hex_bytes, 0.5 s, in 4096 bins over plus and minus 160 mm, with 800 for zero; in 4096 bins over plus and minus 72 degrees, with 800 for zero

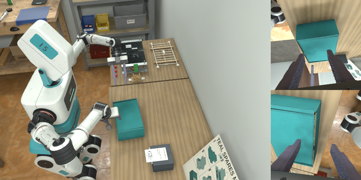R -191 1083 894, 8 88 47, -99 14 -9, 75. L -149 1024 1148, 11 72 -69, 99 1 16, 56. Base. Camera 1212, -4 69 72, 100 5 0

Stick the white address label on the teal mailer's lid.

D5D5D6666A1295A7AFBEB624959B947F18E97F5C977FC800800
